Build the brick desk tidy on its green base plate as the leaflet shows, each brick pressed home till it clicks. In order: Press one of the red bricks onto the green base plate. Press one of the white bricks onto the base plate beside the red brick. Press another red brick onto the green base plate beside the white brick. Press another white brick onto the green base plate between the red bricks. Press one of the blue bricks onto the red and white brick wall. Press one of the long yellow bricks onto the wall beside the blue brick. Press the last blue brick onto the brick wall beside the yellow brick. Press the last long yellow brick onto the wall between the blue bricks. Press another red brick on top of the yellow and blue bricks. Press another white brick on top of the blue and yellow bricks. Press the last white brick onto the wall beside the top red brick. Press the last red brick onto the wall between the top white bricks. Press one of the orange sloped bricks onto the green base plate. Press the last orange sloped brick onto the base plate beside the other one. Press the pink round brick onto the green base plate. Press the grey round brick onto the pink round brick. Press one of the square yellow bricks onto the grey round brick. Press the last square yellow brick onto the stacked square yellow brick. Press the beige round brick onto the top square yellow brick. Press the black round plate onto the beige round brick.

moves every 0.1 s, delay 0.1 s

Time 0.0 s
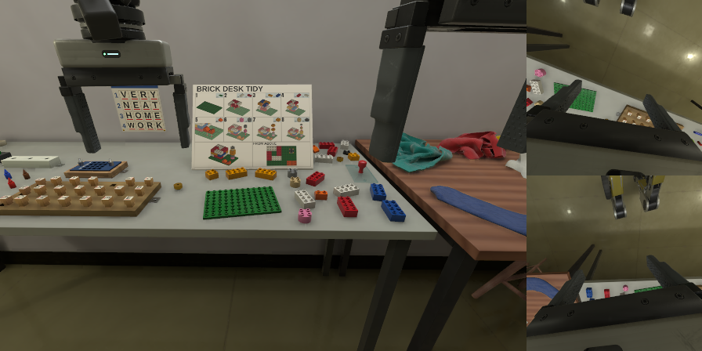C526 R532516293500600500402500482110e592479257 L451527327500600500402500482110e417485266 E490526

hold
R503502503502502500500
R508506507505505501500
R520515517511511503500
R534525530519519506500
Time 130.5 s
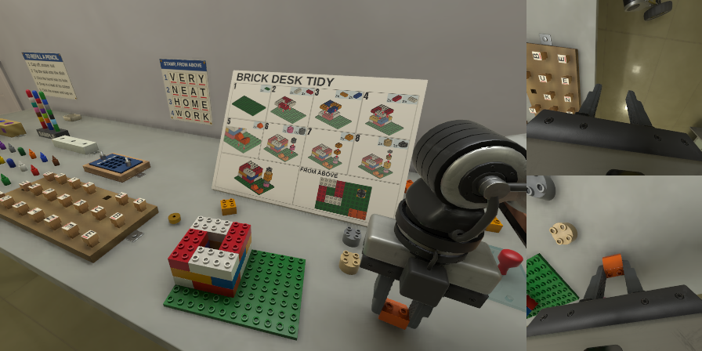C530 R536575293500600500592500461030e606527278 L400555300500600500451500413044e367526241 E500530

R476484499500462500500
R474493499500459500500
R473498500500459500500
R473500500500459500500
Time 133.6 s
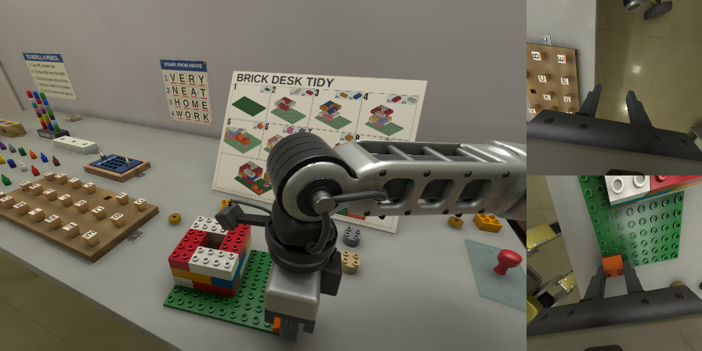C530 R504579292500600500522500597030e575532299 L400555300500600500451500413044e367526241 E500530

R500500500
hold
R500500500
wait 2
R500500500500500500520
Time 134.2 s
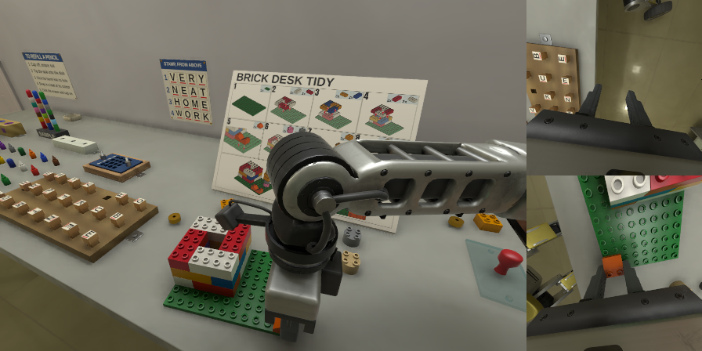C530 R504579292500600500522500597030e575532299 L400555300500600500451500413044e367526241 E500530

hold
hold
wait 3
R500497500
R500491500
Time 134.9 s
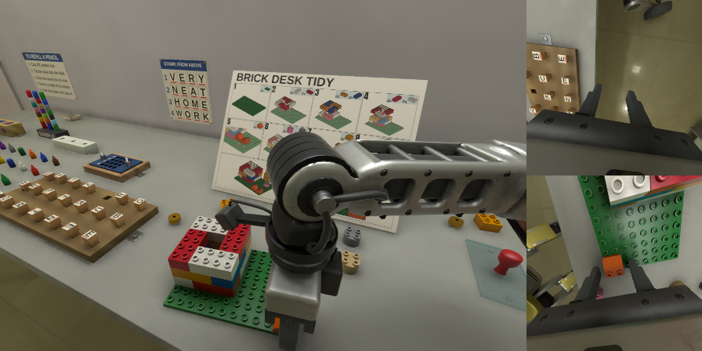C530 R504579292500600500522500597050e575532299 L400555300500600500451500413044e367526241 E500530

R506481501500501500500
R516468504501504500500
R533466509501507500500
R549475514502510501500
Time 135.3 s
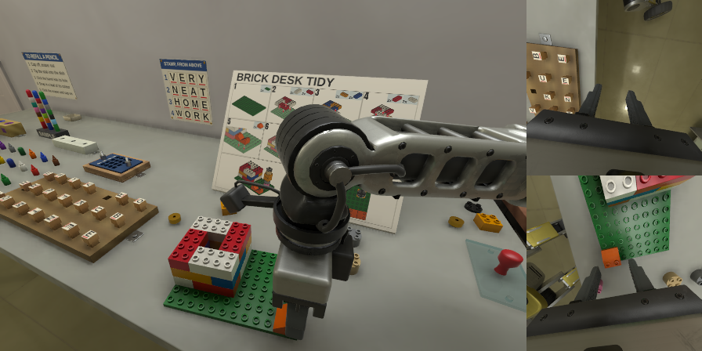C530 R507571293500600501525500597050e578528297 L400555300500600500451500413044e367526241 E500530

R560487517503512501500
R563495519503512501500
R563500520502512501500
R563501522502513501500
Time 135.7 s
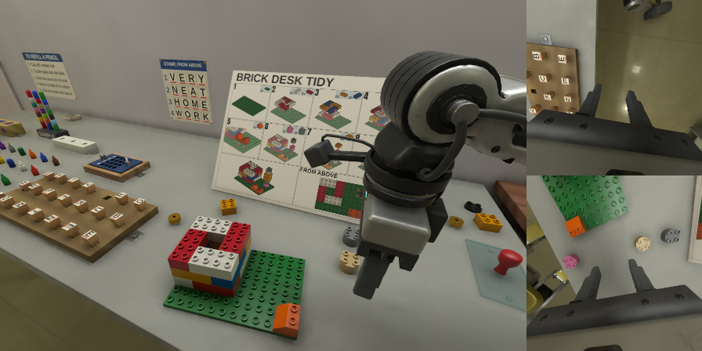C530 R530564300498600504540497592050e600527284 L400555300500600500451500413044e367526241 E500530

R562501523503513501500e534504456
R561500525503513501500
R560500527503513502500
R559500529503513502500
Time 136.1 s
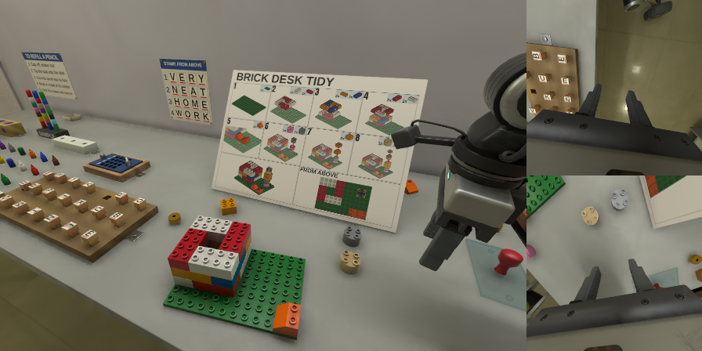C530 R556564310496600508557495582050e615530266 L400555300500600500451500413044e367526241 E500530

R558500532503512502500
R556500536502512502500
R552500541502513502500
R546500547503513502500
